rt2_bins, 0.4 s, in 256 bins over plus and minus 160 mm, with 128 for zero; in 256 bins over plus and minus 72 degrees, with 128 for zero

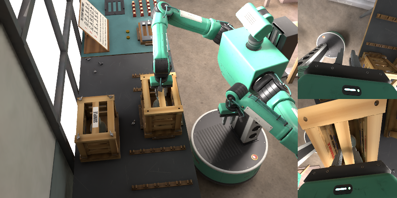R 562 -15 219, -1 0 -100, 96 -27 -1, 33. L 353 299 270, 1 0 -100, 96 -26 1, 24. Base. Camera 980 956 1472, -21 -60 -77, -93 36 -2

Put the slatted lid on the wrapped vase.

0 128 128 116 128 128 128 255 128 128 128 128 128 128 200 128 128 128
